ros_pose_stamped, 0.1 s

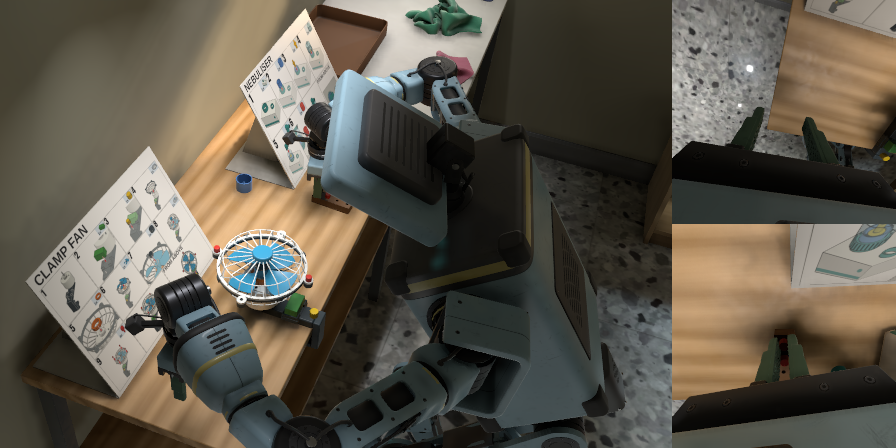R 424 -380 33, 0 -1 -100, 2 -100 1, 12. L 530 311 152, 1 0 -100, -17 -99 0, 53. Base. Camera 229 1087 1303, 7 -73 -68, -98 -17 8
right_pose: {position: {x: 0.4243, y: -0.3802, z: 0.0329}, orientation: {x: 1.000, y: 0.008, z: 0.000, w: 0.006}}
right_gripper: {position: 0.0121}
left_pose: {position: {x: 0.5303, y: 0.3106, z: 0.1518}, orientation: {x: 0.996, y: -0.087, z: 0.003, w: 0.001}}
left_gripper: {position: 0.0530}
base: {forward: 0.0000, left: 0.0000, turn_left: 0.000}

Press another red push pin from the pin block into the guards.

right_pose: {position: {x: 0.4241, y: -0.3803, z: 0.0330}, orientation: {x: 1.000, y: 0.008, z: 0.000, w: 0.006}}
right_gripper: {position: 0.0003}
left_pose: {position: {x: 0.5303, y: 0.3106, z: 0.1517}, orientation: {x: 0.996, y: -0.086, z: 0.003, w: 0.001}}
base: {forward: 0.0000, left: -0.0001, turn_left: 0.000}
